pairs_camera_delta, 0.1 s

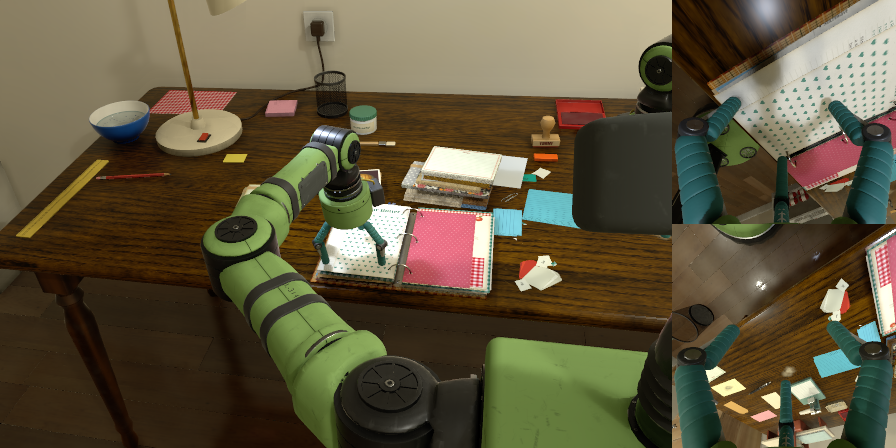R 433 -15 918, 7 81 58, -97 -7 21, 102. L 37 48 1134, 17 72 67, 19 -69 70, 102. Camera 1490, -7 -81 -58

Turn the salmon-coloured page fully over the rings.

R: position x=+0 y=+0 z=+0 grip=+1 | L: position x=+0 y=-3 z=-2
